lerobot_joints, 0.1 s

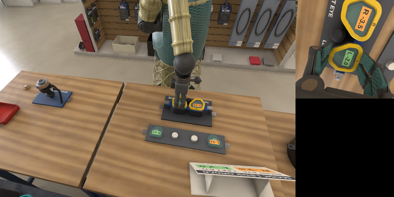R joints 155 -11 15 115 6 -39 110, 627 -28 78, 0 0 -100, 99 -11 0, 70. Torso joints 527. Camera 1202 -102 758, -65 -10 -76, -8 100 -6
{"j1.pos": 155.5, "j2.pos": -11.5, "j3.pos": 15.1, "j4.pos": 115.1, "j5.pos": 6.2, "j6.pos": -38.6, "j7.pos": 110.0, "grip.pos": 62, "t1.pos": 526.7}

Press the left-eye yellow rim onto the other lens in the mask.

{"j1.pos": 153.6, "j2.pos": -11.8, "j3.pos": 14.8, "j4.pos": 115.0, "j5.pos": 6.3, "j6.pos": -37.4, "j7.pos": 109.8, "grip.pos": 52, "t1.pos": 525.5}
